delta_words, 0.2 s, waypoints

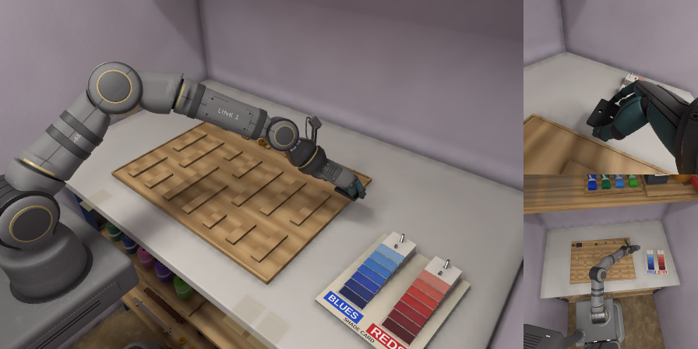R 174 565 658, 38 85 37, 71 -1 -71, 33, tips 12 8 104, 13 69 106, 5 38 53. Base. Camera 651, -2 62 79, 100 4 0

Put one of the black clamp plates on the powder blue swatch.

R right 44 near 64 cw 1 tipright 1 close 15t501515498i501485498m500500500 B500500500
